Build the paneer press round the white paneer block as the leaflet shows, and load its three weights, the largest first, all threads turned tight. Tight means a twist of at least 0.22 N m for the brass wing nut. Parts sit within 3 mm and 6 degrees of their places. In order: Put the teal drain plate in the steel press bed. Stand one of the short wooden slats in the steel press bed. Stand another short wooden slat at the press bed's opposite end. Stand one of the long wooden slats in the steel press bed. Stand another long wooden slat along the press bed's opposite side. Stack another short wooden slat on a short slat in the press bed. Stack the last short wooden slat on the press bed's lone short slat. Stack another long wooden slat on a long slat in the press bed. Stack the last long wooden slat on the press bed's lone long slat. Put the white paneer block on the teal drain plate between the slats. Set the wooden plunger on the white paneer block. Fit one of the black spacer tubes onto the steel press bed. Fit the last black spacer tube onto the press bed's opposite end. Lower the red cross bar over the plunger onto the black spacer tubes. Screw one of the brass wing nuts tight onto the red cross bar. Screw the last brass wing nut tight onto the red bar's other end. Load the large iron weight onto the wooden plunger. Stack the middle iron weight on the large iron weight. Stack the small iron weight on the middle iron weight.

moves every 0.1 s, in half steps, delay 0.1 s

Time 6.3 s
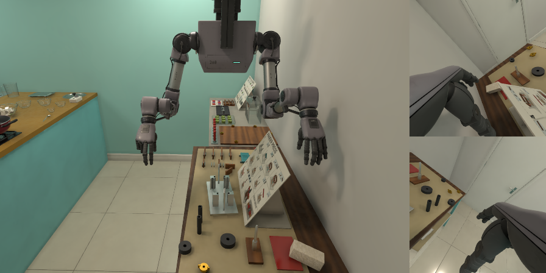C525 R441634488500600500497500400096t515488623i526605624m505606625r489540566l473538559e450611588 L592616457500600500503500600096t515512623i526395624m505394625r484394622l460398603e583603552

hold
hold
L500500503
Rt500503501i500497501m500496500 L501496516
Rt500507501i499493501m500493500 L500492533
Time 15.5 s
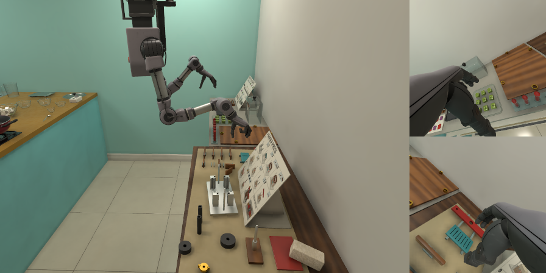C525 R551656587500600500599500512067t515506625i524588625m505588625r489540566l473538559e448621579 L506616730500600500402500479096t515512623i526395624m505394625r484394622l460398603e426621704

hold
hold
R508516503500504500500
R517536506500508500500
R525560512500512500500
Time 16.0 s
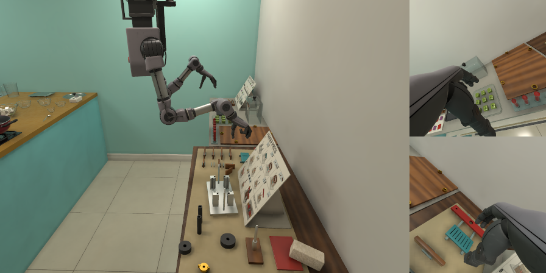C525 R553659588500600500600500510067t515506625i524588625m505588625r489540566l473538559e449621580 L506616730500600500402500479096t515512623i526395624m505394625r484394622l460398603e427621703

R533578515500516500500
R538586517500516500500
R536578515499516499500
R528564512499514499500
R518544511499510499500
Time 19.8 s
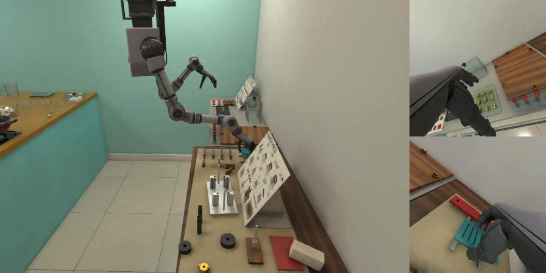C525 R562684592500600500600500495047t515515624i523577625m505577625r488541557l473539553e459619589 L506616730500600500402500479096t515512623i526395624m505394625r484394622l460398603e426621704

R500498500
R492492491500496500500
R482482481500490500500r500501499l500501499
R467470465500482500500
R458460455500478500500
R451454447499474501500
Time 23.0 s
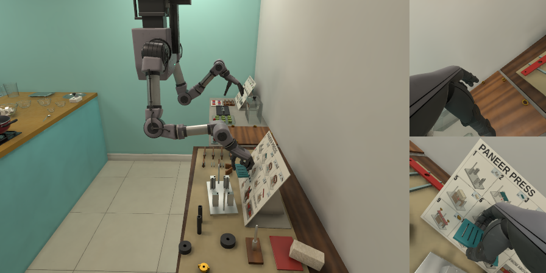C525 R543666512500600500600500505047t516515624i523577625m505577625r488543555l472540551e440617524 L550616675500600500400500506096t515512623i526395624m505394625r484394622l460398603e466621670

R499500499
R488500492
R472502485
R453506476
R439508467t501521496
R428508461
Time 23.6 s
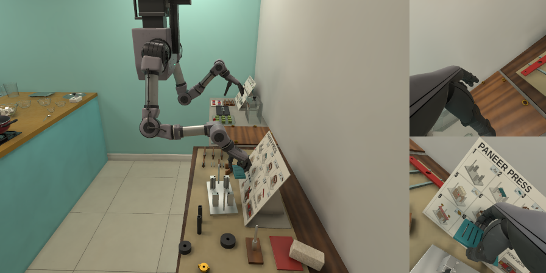C525 R536666508500600500600500505047t516515624i523577625m505577625r488543555l472540551e430613517 L550616674500600500400500506096t515512623i526395624m505394625r484394622l460398603e466621670

R424508459
R429514462
R443520468
R467528482
R488528492
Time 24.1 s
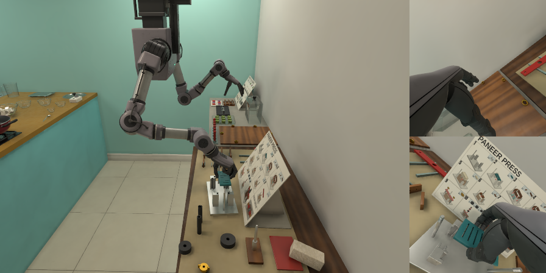C525 R520669500500600500600500505047t515515624i523577625m505577625r488543555l472540551e417603505 L550616674500600500400500506096t515512623i526395624m505394625r484394622l460398603e466621670

R499518499
R500506500
hold
hold
hold
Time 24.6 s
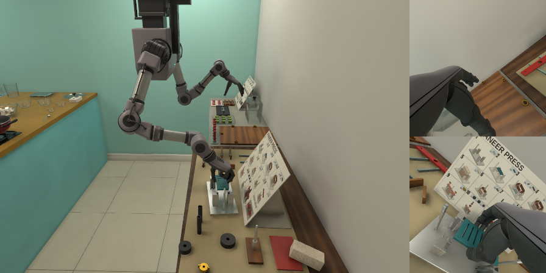C525 R519673499500600500600500505047t515515624i523577625m505577625r488543555l472540551e417604506 L550616674500600500400500506096t515512623i526395624m505394625r484394622l460398603e466621670

hold
R500506500
R499512501500498500500
R499512501
R499510499
R500512497
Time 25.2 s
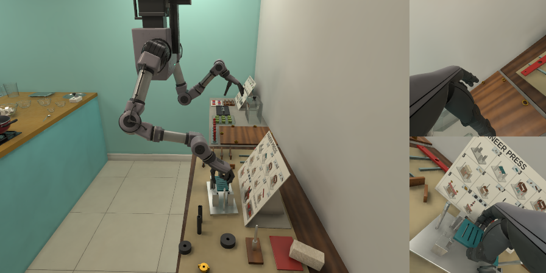C525 R518675499500600500600500506047t515515624i523577625m505577625r488543555l472540551e417604507 L550616674500600500400500506096t515512623i526395624m505394625r484394622l460398603e466621670

R500516500
R501524501
R500536500
R500550500
R500558500
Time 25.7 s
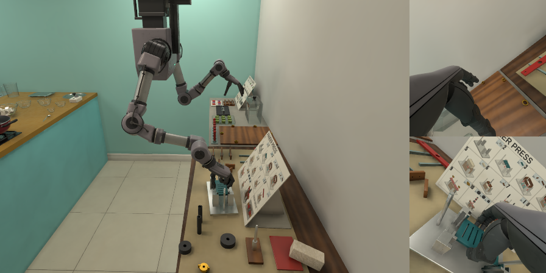C525 R519682499500600500600500506047t515515624i523577625m505577625r488543555l472540551e419607510 L550616674500600500400500506096t515512623i526395624m505394625r484394622l460398603e466621670

R501550501
R500532500
R500516500
hold
hold
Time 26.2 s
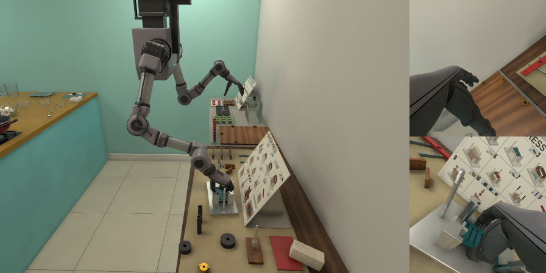C525 R519691499500600500600500506047t515514624i523576625m505576625r488543555l472540551e423611516 L550616674500600500400500506096t515512623i526395624m505394625r484394622l460398603e466620670

R497502500t500516498i500492499m500493498
R499500499t500505500i500497500m500497500
Rt500499500i500501500m500501500
R499496499
R499484501t501500500i500501500m500501500
R500470500t501500500i500501500m500501500
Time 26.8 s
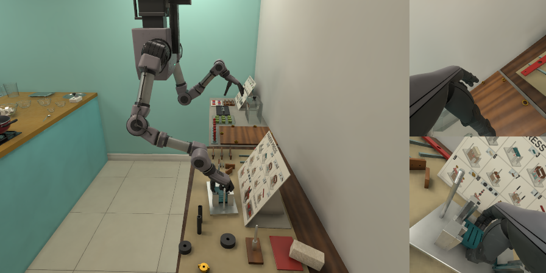C525 R519690499500600500600500506051t515512624i523578625m505578625r488543555l472540551e422611515 L550616674500600500400500506096t515512623i526395624m505394625r484394622l460398603e466621670

R500460500t500498500i500503500m500503500
R500454500t500494500i501507500m500507500r500499503l500499502
R500452500t499495500r500499505l500499504
R500452500t499498500r500499505l500499504
R501452501r500499506l500499505
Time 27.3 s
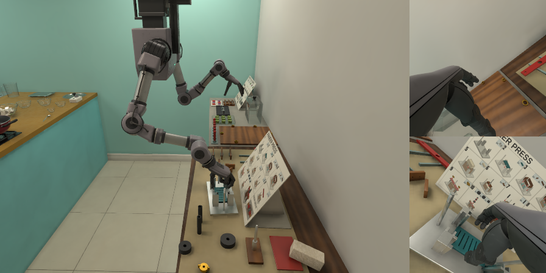C525 R519678499500600500600500506062t515507624i524585625m505585625r488542560l473539554e418606509 L550616674500600500400500506096t515512623i526395624m505394625r484394622l460398603e466621670

R504456507497496500500t500501500r500499505l500499504
R523468531493478498500r500499504l500499504
R543486555487460498500
R558498574483450497500
R559500584480444494500r500500501
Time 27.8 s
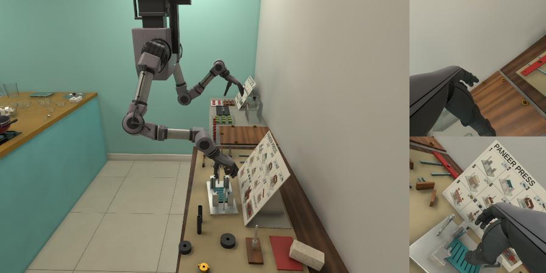C525 R524671506502600493597500525062t515508624i524585625m505585625r489540565l473538560e420607510 L550616674500600500400500506096t515512623i526395624m505394625r484394622l460398603e466621670

R552500588481440491500
R544500588482440489500
R535500590485440487500
R522500591486442485500
R507500595486442485500
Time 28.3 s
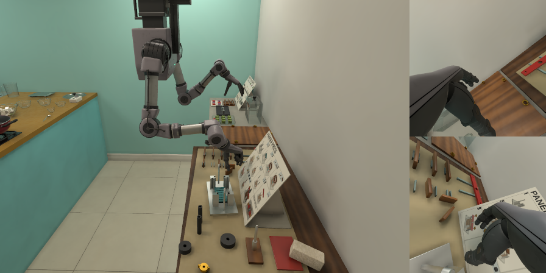C525 R537671529519597482570500571062t515508624i524585625m505585625r489540566l473538560e433619530 L550616674500600500400500506096t515512623i526395624m505394625r484394622l460398603e466621670

R495502597488442484500
R487502597491442481500
R481506597494442481500
R482522583496452484500
R488538563498464489500
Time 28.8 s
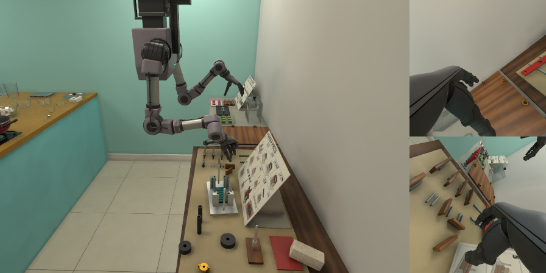C525 R535672555542590489526500597062t515508624i524585625m505585625r489540566l473538560e434622549 L550616674500600500400500506096t515512623i526395624m505394625r484394622l460398603e466621670

R492544535499480493500
R497538514500492497500
R500522500
hold
hold
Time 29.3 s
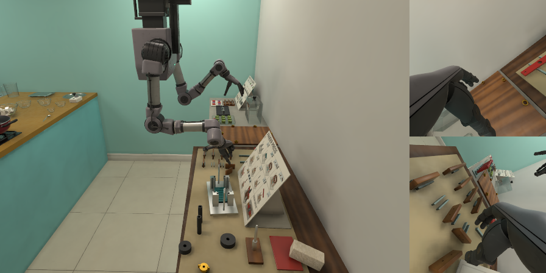C525 R534680561547588494513500599062t515508624i524585625m505585625r489540566l473538560e434622555 L550616674500600500400500506096t515512623i526395624m505394625r484394622l460398603e466621670

hold
R498514504t500502500i500498500m500498500
R498528510t500505500i499495500m500495500
R498536510t500508500i499491500m500492500
R500538506t500510500i499490500m500490500
R499536501t500511500i499489500m500489500
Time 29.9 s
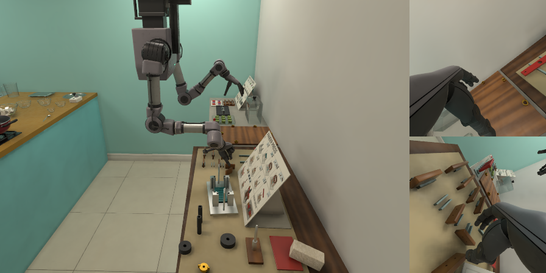C525 R534686563547588494513500599049t515514624i523578625m505579625r489540566l473538560e435623556 L550616674500600500400500506096t515512623i526395624m505394625r484394622l460398603e466621670

R499530501t500510500i500495500m500495500
R500516500t500503500i500495500m500495500
Rt500503500i500497500m500496500
Ri500498500m500498500
Rt501509498i500495499m500496499r500500498l500500498
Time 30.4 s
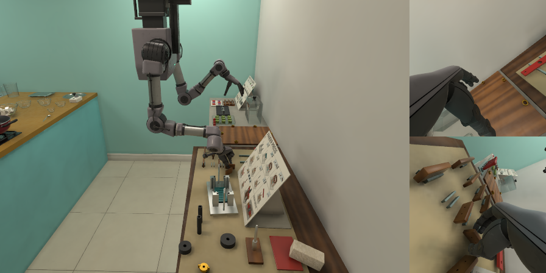C525 R534691563547588494513500599029t515524625i522568625m505568625r489540566l473538560e436623556 L550616674500600500400500506096t515512623i526395624m505394625r484394622l460398603e466621670

Rt500502500i500498500m500498500r500499500l500499500
Rt500504500i500496500m500495500
Ri500497501r500500501l500500501
Rt500504500i500495500m500495500
Rt500504500i499495500m500495500
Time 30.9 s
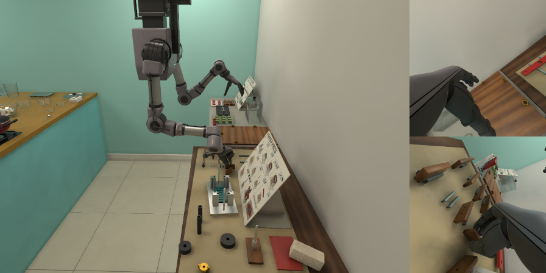C525 R534691563547588494513500599019t515530624i522564625m505563625r489540566l473537560e436623556 L550616674500600500400500506096t515512623i526395624m505394625r484394622l460398603e466621670

Rt500504500i499494500m500495500
Rt500504500i499495500m500495500
Rt500504500i499494500m500495500
Rt500504500i499494500m500495500
Rt500503499i500497499m500498499
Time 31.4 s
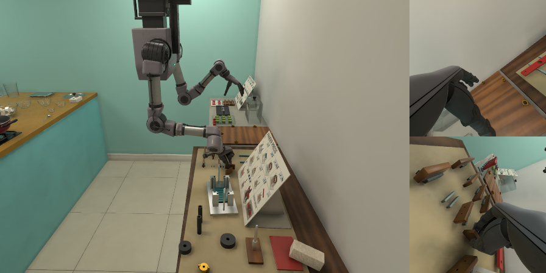C525 R534691563547588494513500599006t515534625i521556626m505556626r489540566l473538560e436623556 L550616674500600500400500506096t515512623i526395624m505394625r484394622l460398603e466621670

R500502500t501512496i500494497m500496497r500500498l500500498
Rt502521492i499490495m500492495r500500497
R500498500t503523491i499489495m500491495r500500497l500500497
R500484500i499488495m500490495r500500497
R500468500i499487495r500500497l500500498
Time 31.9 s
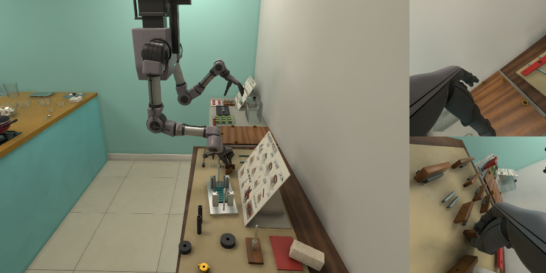C525 R534691563547588494513500599004t515536624i521555626m505555625r489540563l473538557e436623556 L550616674500600500400500506096t515512623i526395624m505394625r484394622l460398603e466621670

R500462500r500500497l500500498
R500466500r500500497l500500498
R500480500
R500492500r500501497l500501498
hold
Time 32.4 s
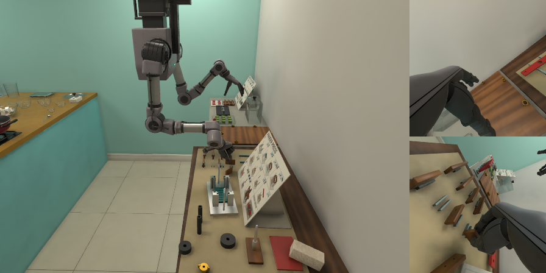C525 R534683563547588494513500599003t515537624i521555626m505555625r489540559l473538554e434622556 L550616674500600500400500506096t515512623i526395624m505394625r484394622l460398603e466621670

hold
R500482497499502501500r500501499l500501498
R499460493
R497440476500506500500
R495434453501512499500
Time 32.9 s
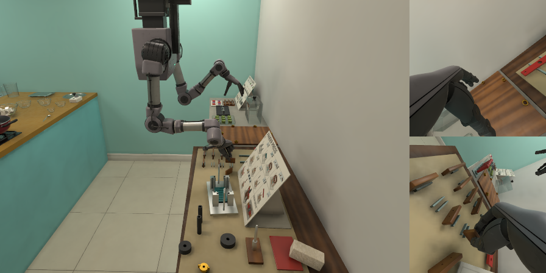C525 R534679562546588493514500599003t515537624i521555626m505555625r488542556l472539551e434622557 L550616674500600500400500506096t515512623i526395624m505394625r484394622l460398603e466621670

R491444426501518499500
R489462406500520500500
R487482395500522500500
R487494392501522499500
R484500395501518499500
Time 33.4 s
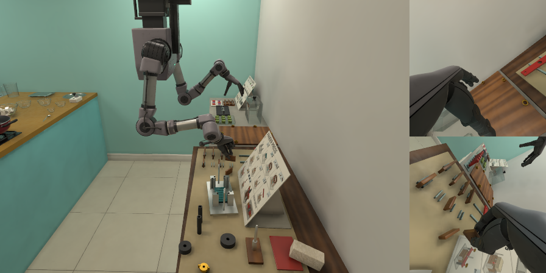C525 R532667543545588486529500596003t515537624i521555626m505555625r488542556l472539551e426619536 L550616674500600500400500506096t515512623i526395624m505394625r484394622l460398603e466621670

R482500393499512499500
R481500392499504499500
R478502392500494497500
R475500392500484497500
R472502394500476500500
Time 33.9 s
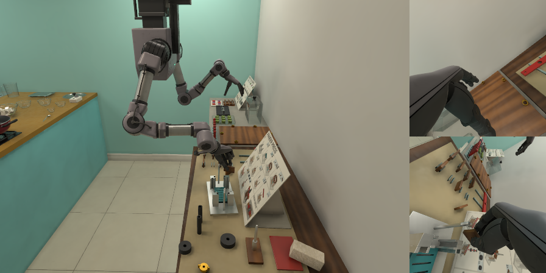C525 R527667515545588483536499593003t515537624i521555626m505555625r488542556l472539551e421604504 L550616674500600500400500506096t515512623i526395624m505394625r484394622l460398603e466621670

R471502393500466500500
R471500393500458500500
R470498397500458500500
R473500410501460499500
R481510441503472500500
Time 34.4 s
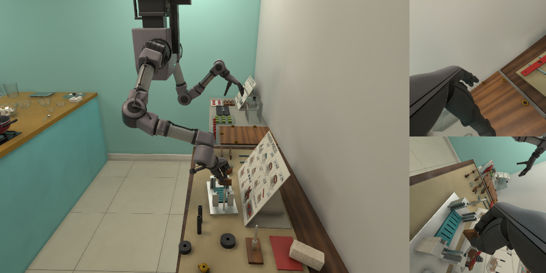C525 R520667487549587497507500600003t515537624i521555626m505555625r488542556l472539551e430585484 L550616674500600500400500506096t515512623i526395624m505394625r484394622l460398603e466621670

R491518470501484501500
R495518494
hold
hold
R501502501
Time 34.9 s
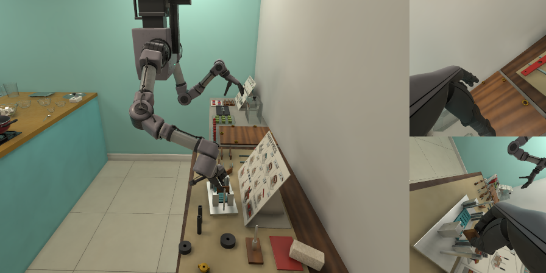C525 R517670479549587504493499600003t515537624i521555626m505555625r488542556l472539551e436587485 L550616674500600500400500506096t515512623i526395624m505394625r484394622l460398603e466621670

hold
hold
R500500500500500497500
R500502500500498494500
R497502500500498492500
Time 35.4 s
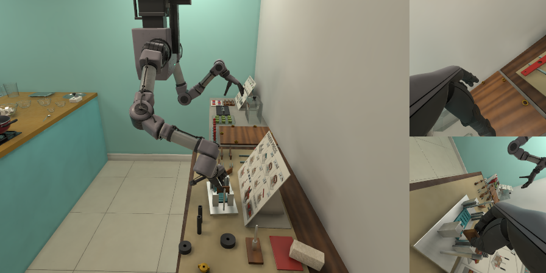C525 R517670479549587504493499600003t515537624i521555626m505555625r488542556l472539551e436588485 L550616674500600500400500506096t515512623i526395624m505394625r484394622l460398603e466621670

R499502501500500492500
R499504499500500494500
R501504499499500496500
R501506501500500497500
R500506503
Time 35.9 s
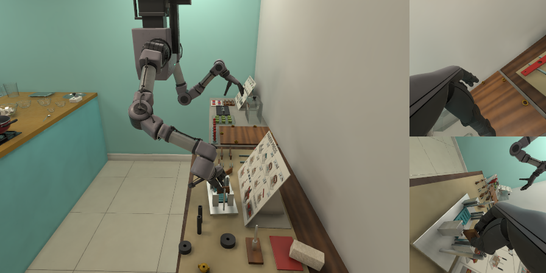C525 R517671479555584504492500600003t515537624i521555626m505555625r488542556l472539551e435588485 L550616674500600500400500506096t515512623i526395624m505394625r484394622l460398603e466621670

R499504501500498500500
R497502500500496500500
R497502500500496500500
R497502500500496500500
R499502499500500500500
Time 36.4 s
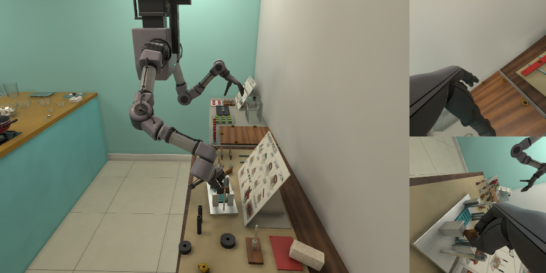C525 R517672479555584506490500599003t515537624i521555626m505555625r488542556l472539551e436589486 L550616674500600500400500506096t515512623i526395624m505394625r484394622l460398603e466621670

hold
R500502500500504500500
R500502500499506501500
R500502500500506503500m500491496r500501500l500501500
R500502500501504501500
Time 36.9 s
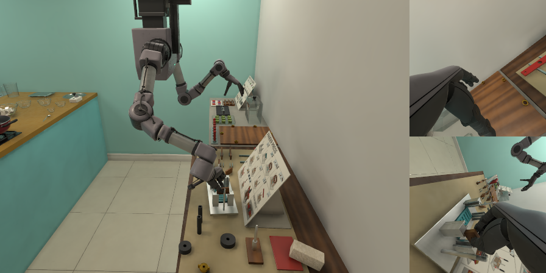C525 R517672479554584504493500600003t515537624i521555626m505555625r488542556l472539551e435588486 L550616674500600500400500506096t515512623i526395624m505394625r484394622l460398603e466621670

R500502500
R500502500499502501500
R501504499498498504500
R503504500500496506500
hold
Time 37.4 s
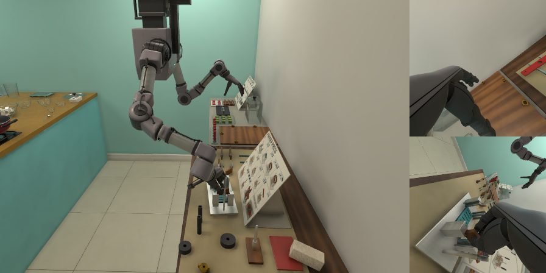C525 R517673479553585504493500600003t515537624i521555626m505555625r488543556l472540551e436589486 L550616674500600500400500506096t515512623i526395624m505394625r484394622l460398603e466621670

hold
hold
hold
hold
R501506501500498503500
R503512500500498506500
